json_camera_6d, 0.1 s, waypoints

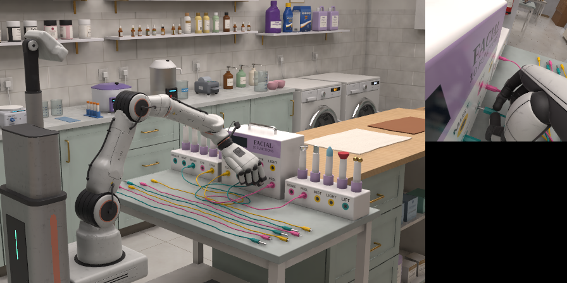R 164 175 2370, 25 85 47, 67 21 -71, 0, tips 25 52 155, 27 78 157, 10 64 89, -14 61 79, -31 59 72. Base. Camera 746, 0 -98 -22
{"arm": {"position": [0.164, 0.175, 2.370], "rotation": [0.702, -0.492, 0.515, 0.669, 0.205, -0.715], "gripper": 0.000, "thumb": [0.025, 0.052, 0.155], "index": [0.027, 0.078, 0.157], "middle": [0.010, 0.064, 0.089], "ring": [-0.014, 0.061, 0.079], "little": [-0.031, 0.059, 0.072]}, "base": [0.000, 0.000, 0.000]}

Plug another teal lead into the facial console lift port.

{"arm": {"position": [0.164, 0.174, 2.369], "rotation": [0.693, -0.505, 0.515, 0.675, 0.203, -0.709], "gripper": 0.001, "thumb": [0.026, 0.058, 0.152], "index": [0.027, 0.072, 0.154], "middle": [0.010, 0.063, 0.089], "ring": [-0.015, 0.061, 0.080], "little": [-0.031, 0.060, 0.072]}, "base": [0.000, 0.000, 0.001]}
